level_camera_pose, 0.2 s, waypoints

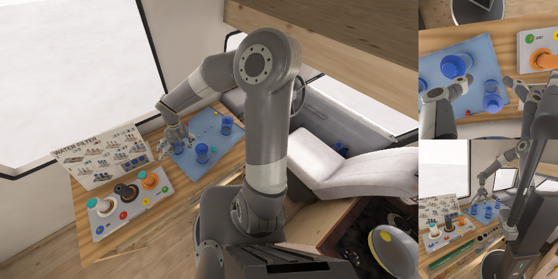R -151 668 381, 4 99 -11, -91 -1 -41, 64, tips 0 -45 176, 30 125 157, 0 42 178, -30 124 157. Base. Camera 897, 0 84 55, 100 0 0
R462667345504599489409499459064t500500500i500500500m500500500r500500500 B500500500

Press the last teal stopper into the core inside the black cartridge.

R476668354502599485401500484064i500499501
